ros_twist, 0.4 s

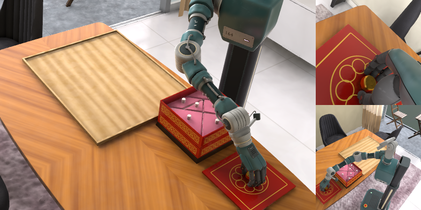R 546 316 766, 0 0 -100, 26 97 0, 35, tips 15 24 124, 21 73 125, 4 74 125, -12 73 121, -28 74 109. Base. Camera 1622 486 1909, -68 -35 -65, -53 84 9

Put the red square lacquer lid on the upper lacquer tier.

twist: {linear: {x: 0.000, y: 0.000, z: 0.000}, angular: {x: 0.00, y: 0.00, z: 0.00}}
gripper: {position: 0.017}
thumb: {thumb_x: -0.001, thumb_y: 0.014, thumb_z: -0.003}
index: {index_x: 0.000, index_y: -0.012, index_z: -0.003}
middle: {middle_x: 0.000, middle_y: -0.009, middle_z: -0.003}
ring: {ring_x: 0.000, ring_y: -0.007, ring_z: 0.000}
little: {little_x: 0.000, little_y: -0.008, little_z: 0.000}
cmd_vel: {linear: {x: 0.000, y: 0.000}, angular: {z: 0.000}}
